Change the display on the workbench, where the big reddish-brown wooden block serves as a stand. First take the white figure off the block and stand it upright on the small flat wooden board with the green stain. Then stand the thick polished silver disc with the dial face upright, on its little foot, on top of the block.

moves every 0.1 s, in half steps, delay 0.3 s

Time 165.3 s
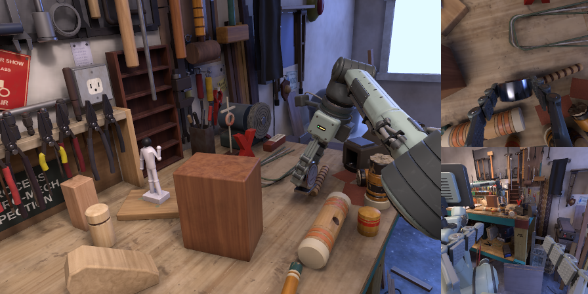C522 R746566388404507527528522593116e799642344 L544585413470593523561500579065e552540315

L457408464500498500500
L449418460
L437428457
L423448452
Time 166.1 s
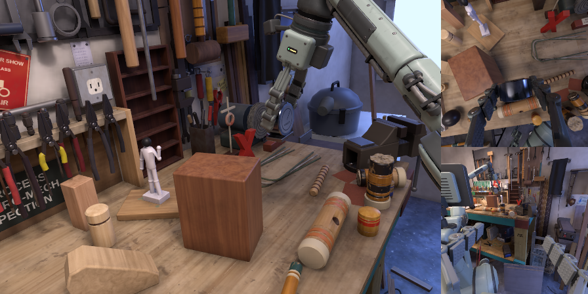C522 R746566388404507527528522593116e799642344 L524544396472593523560499580065e559534313

L428512468
L443516479
L457518489
L475512496
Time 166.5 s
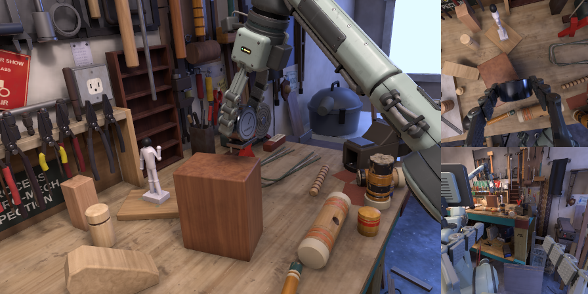C522 R746566388404507527528522593116e799642344 L505543385471593523560499580065e555538312

hold
L502498499
hold
hold
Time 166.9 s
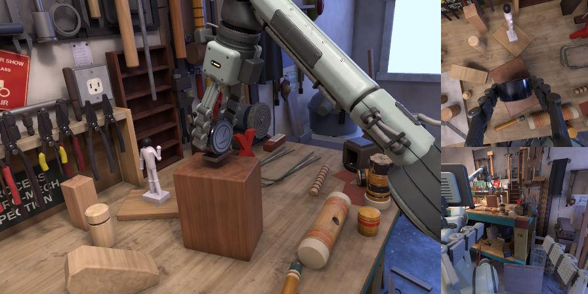C522 R746566388404507527528522593116e799642344 L495546382471593523560499580065e552541313

L500504500
L501508502
L500510500
L500512500
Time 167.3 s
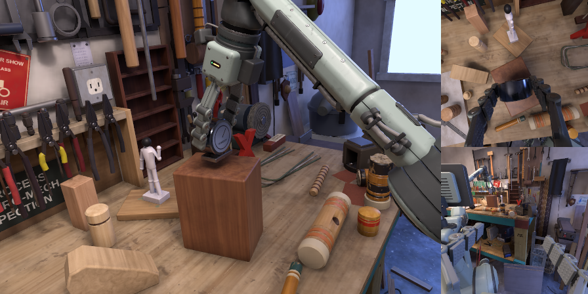C522 R746566388404507527528522593116e799642344 L495546382470593523560500580065e552541313

L502510499
L502510499
L500510500
L500510500
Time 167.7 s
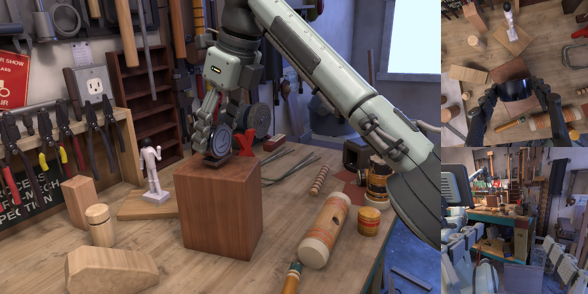C522 R746566388404507527528522593116e799642344 L495549382470593523560500580065e551542311

L500510500
L500500500
hold
hold
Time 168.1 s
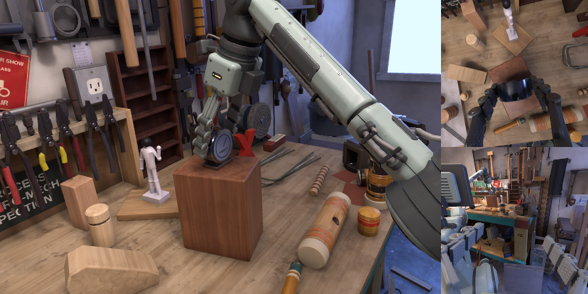C522 R746566388404507527528522593116e799642344 L495550382470593523560500580065e550543309

hold
hold
hold
L500500500500500500525
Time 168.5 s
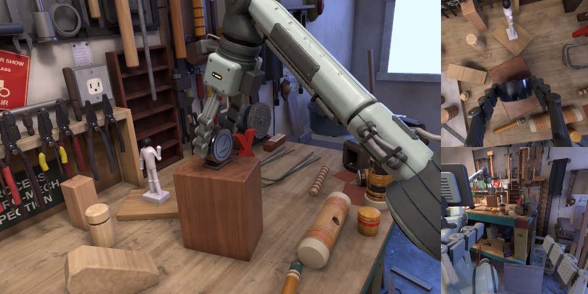C522 R746566388404507527528522593116e799642344 L495550382470593523560500580065e551543310

hold
hold
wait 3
L500500500500500500507
L506484495
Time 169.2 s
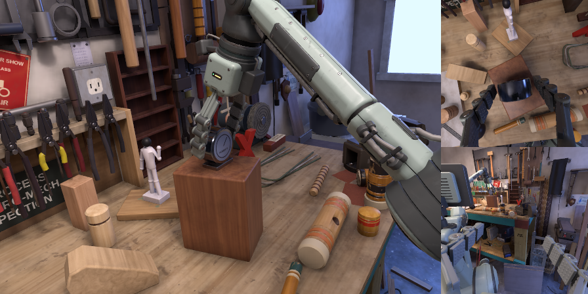C522 R746566388404507527528522593116e799642344 L495550382470593523560500580086e551543310

L516456488500500500508
L536440474501500502500
L558442458504500505500
L567456446506500508500
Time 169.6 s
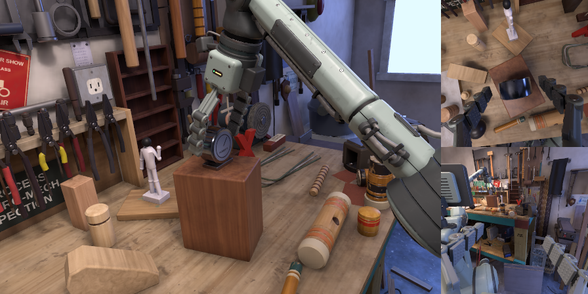C522 R746566388404507527528522593116e799642344 L495549382470593522560500580097e551542310

L569470445506500508500
L564482451505500506500
L554486458504500505500
L534492473
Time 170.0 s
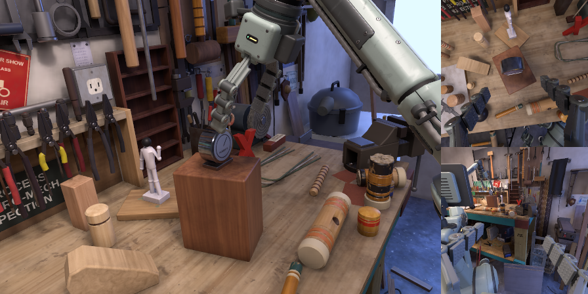C522 R746566388404507527528522593116e799642344 L508537372466590526560500580103e556539302

L515498489502500499500
hold
hold
L500500500
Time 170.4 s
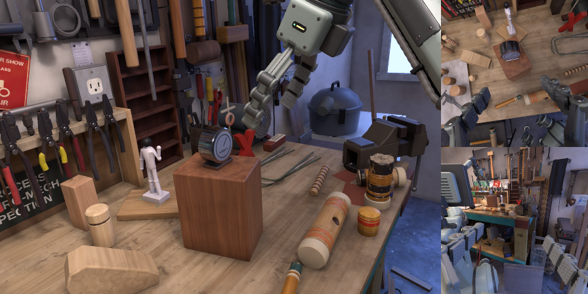C522 R746566388404507527528522593116e799642344 L518534364462588528560500580103e558540290

hold
hold
hold
hold
